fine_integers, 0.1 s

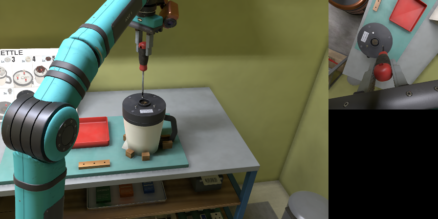R 422 -527 401, 0 0 -100, 96 29 0, 31. Base. Camera -412 10 811, 67 -51 -54, -57 -82 7
42222,-52712,40140,18734,25178,-1,3097,0,0,0

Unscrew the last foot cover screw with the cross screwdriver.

42309,-52693,40196,25289,18609,-20,2168,2,-8,-1
